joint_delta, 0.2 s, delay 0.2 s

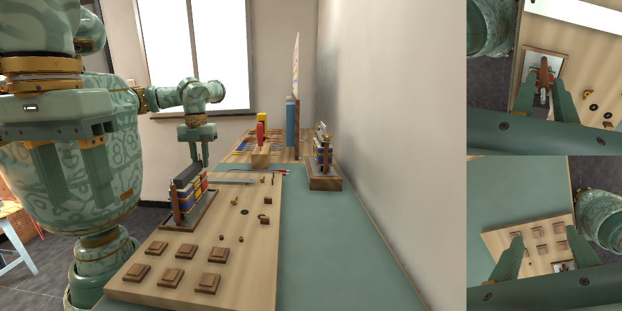R joints 137 71 -112 112 148 -122 -8, 420 -366 236, 0 0 -100, -100 -1 0, 57. L joints 102 24 -90 114 128 -109 35, 402 53 131, 0 -1 -100, 100 0 0, 23. Torso joints 294. Base. Camera 665 -562 348, -24 93 -29, 97 23 -7

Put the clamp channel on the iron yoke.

L551501511493563485497500 B500500500
